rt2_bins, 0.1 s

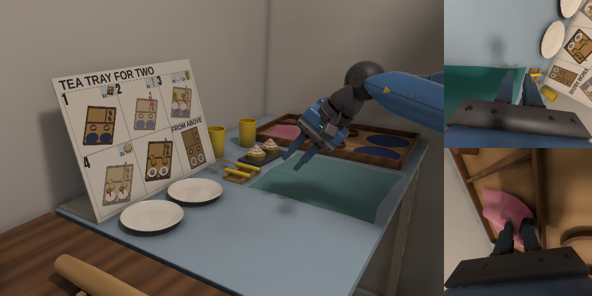R 571 -369 33, 64 -9 -77, -76 11 -64, 22. L 487 102 107, 57 -2 -82, 82 -3 57, 22. Base. Camera 278 885 411, 42 -85 -33, -90 -44 0

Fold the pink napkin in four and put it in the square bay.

0 123 129 141 128 128 128 196 123 122 123 128 148 124 141 128 128 128
